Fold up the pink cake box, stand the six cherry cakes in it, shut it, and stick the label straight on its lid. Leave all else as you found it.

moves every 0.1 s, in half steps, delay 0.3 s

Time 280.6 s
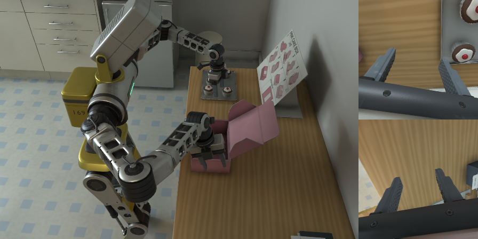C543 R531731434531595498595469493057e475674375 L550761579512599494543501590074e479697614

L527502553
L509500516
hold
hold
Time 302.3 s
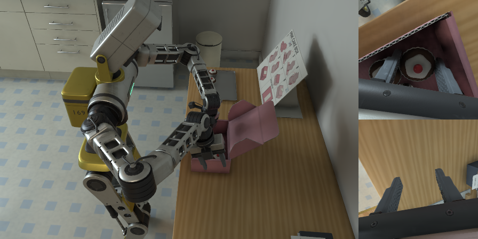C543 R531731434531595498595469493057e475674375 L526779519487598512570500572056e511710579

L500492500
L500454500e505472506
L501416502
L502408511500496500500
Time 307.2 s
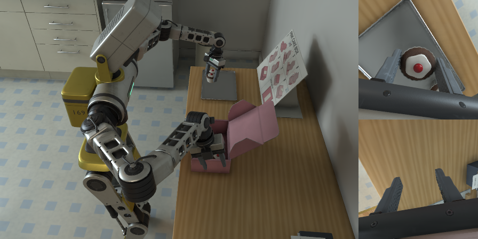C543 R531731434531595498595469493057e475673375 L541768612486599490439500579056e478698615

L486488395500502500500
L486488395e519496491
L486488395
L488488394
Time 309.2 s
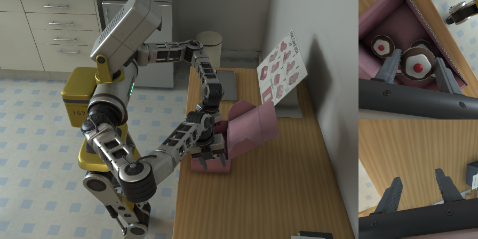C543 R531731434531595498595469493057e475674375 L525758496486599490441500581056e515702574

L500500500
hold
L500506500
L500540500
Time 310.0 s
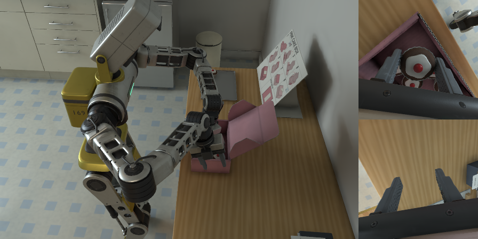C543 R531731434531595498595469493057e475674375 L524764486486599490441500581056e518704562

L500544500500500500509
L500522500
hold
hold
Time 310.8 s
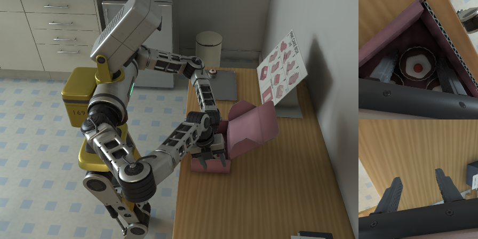C543 R531731434531595498595469493057e475674375 L524782486486598490441500581065e515715560

L504422529502500499503
L508452559503498497500
L512480587503498497500
L514496602503498497500
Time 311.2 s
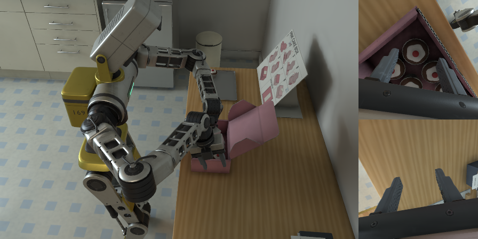C543 R531731434531595498595469493057e475673375 L524763489487599490441500581068e517705565

L515500606505498496504
L515500606505498496500e459486581
L515500606505498496500e455482576
L513500607505498496500e449484573
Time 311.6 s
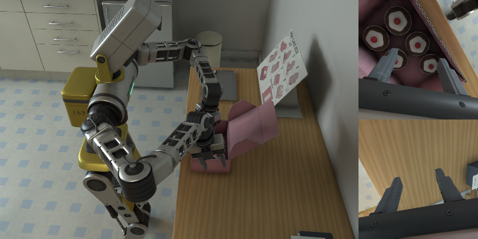C543 R531731434531595498595469493057e475674375 L527761507489599492440500580072e513703578

L513502607505498496500e444486570
L515502606505498496500
L516500608506498495503
L516500608506496495500
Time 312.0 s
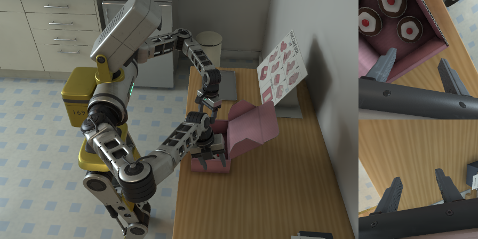C543 R531731434531595498595469493057e475674375 L530761531493600495439500579072e503699595

L515502606505496496500
L515502606505498496500
L513500607503498495500
L515500606505498493500
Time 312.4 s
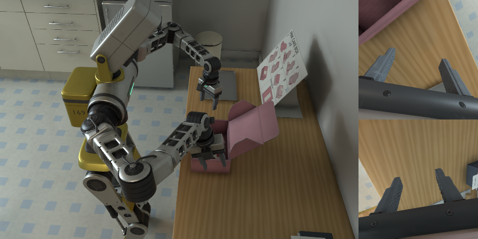C543 R531731434531595498595469493057e475673375 L534761554497600498437500577075e490697608

L515500606506498495500
L515500606505496496500
L515500606505496496500
L515500606506498495500
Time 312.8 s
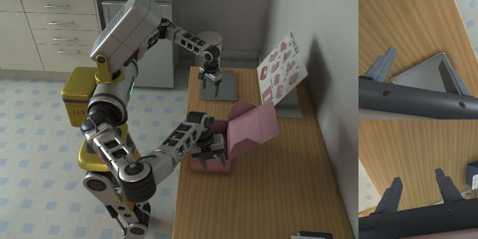C543 R531731434531595498595469493057e475673375 L537761578501600501436500577075e478695615

L513500607506498495500
L515500609503498495500
L515500606503498495500
L515500606506496495500
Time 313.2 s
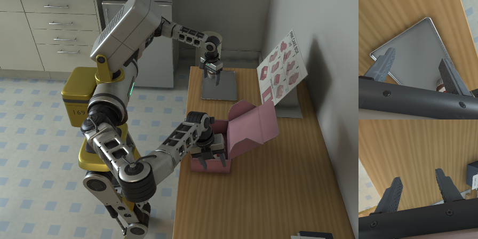C543 R531731434531595498595469493057e475673375 L540761602504600504434500575075e470694618

L515500606506496495500e510498499
L515500606505498496500e517494496
L514498599503498495500e520498493
L510500560e516502494
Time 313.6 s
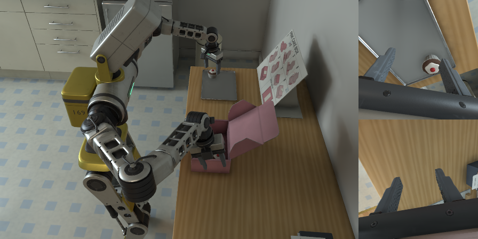C543 R531731434531595498595469493057e475673375 L543761625507599507432500574075e468694619

L503502519503500497500e504504499
L502500499
hold
L500506500
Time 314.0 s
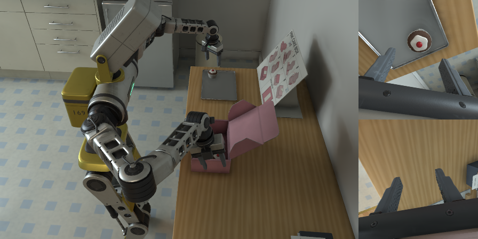C543 R531731434531595498595469493057e475674375 L546761642510599508432501573075e472694618

L503534503
L505564506
L505574506
L504568505
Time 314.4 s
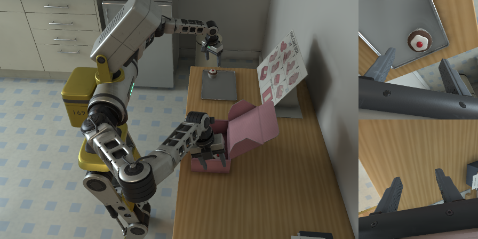C543 R531731434531595498595469493057e475674375 L546762642511599509432501573075e472694618

L503554503
L501542502500500500478
L500524500
L498510501
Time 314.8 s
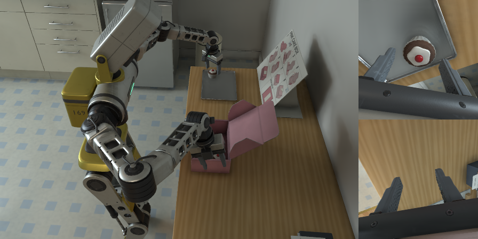C543 R531731434531595498595469493057e475674375 L547778643510599509432500573075e476699616

hold
hold
hold
L500496500
L498462494
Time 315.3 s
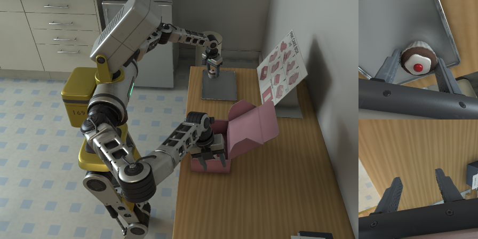C543 R531731434531595498595469493057e475674375 L547782643511599509432501573056e478701614

L497426484
L492426460
L488452431498502501500
L484474411498504501500
L481484398500504500500
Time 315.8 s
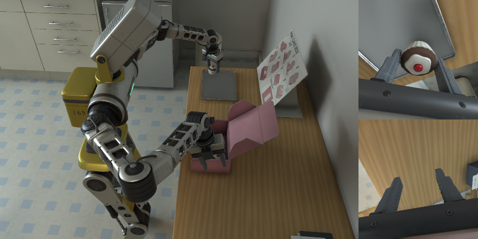C543 R531731434531595498595469493057e475674375 L546772641511599509432501573056e475698616

L481488392
L481488392498502501500
L479488394498504501500
L481488392e510494499
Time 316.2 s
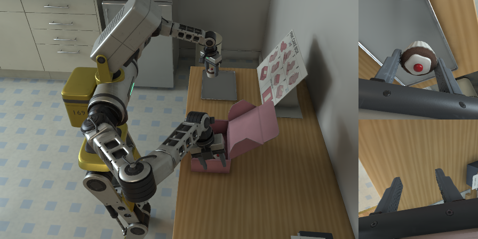C543 R531731434531595498595469493057e475674375 L543766621511599510433500575056e467694619

L481490392498502501500
L481488392498504501500
L481488392
L479488394500502500500
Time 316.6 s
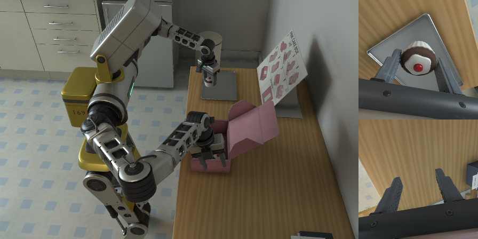C543 R531731434531595498595469493057e475673375 L538763597511599509435500576056e467693620

L479490394500504500500
L482488394e556502476
L482488394498502501500
L485488394498504501500
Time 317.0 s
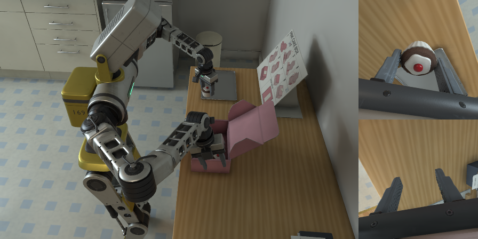C543 R531731434531595498595469493057e475673375 L534760573511599509437500577056e474695617

L499492395
L520498398500502500500
L538500401500504500500
L547500401
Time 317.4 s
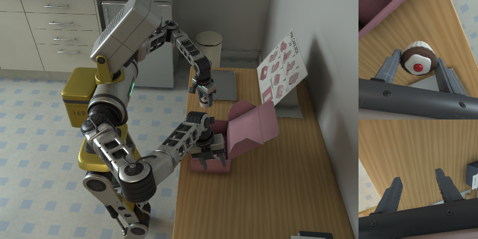C543 R531731434531595498595469493057e475674375 L530758550511599508439500579056e488696610

L548500403500504500500
L545500408e553502415
L528498444e529496448
L511498482
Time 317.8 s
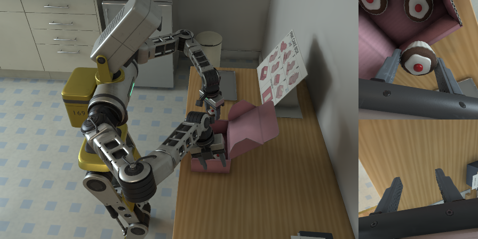C543 R531731434531595498595469493057e475674375 L539758528511599509440499580056e505699593

hold
hold
hold
hold
